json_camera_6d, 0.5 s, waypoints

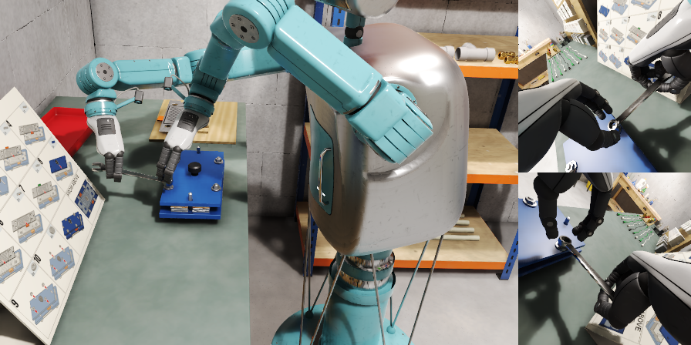R -305 16 1104, -5 87 49, 31 48 -82, 0, tips 18 40 106, 19 50 107, 6 45 63. L -191 -2 1097, -30 82 49, 15 -47 87, 30, tips 15 -24 124, 24 -69 125, 6 -70 125. Base. Camera 635, 5 -87 -49
{"right": {"position": [-0.305, 0.016, 1.104], "rotation": [0.951, -0.108, 0.290, 0.306, 0.476, -0.824], "gripper": 0.000, "thumb": [0.018, 0.040, 0.106], "index": [0.019, 0.050, 0.107], "middle": [0.006, 0.045, 0.063]}, "left": {"position": [-0.191, -0.002, 1.097], "rotation": [-0.942, -0.336, -0.019, 0.150, -0.469, 0.870], "gripper": 0.030, "thumb": [0.015, -0.024, 0.124], "index": [0.024, -0.069, 0.125], "middle": [0.006, -0.070, 0.125]}, "base": [0.000, 0.000, 0.000]}

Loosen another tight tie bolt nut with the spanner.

{"right": {"position": [-0.305, 0.021, 1.106], "rotation": [0.947, -0.113, 0.301, 0.318, 0.474, -0.821], "gripper": 0.000, "thumb": [0.019, 0.047, 0.102], "index": [0.020, 0.044, 0.104], "middle": [0.006, 0.045, 0.063]}, "left": {"position": [-0.191, 0.003, 1.098], "rotation": [-0.917, -0.394, -0.069, 0.130, -0.458, 0.879], "gripper": 0.030, "thumb": [0.015, -0.025, 0.124], "index": [0.024, -0.069, 0.125], "middle": [0.006, -0.069, 0.125]}, "base": [0.000, 0.000, 0.000]}
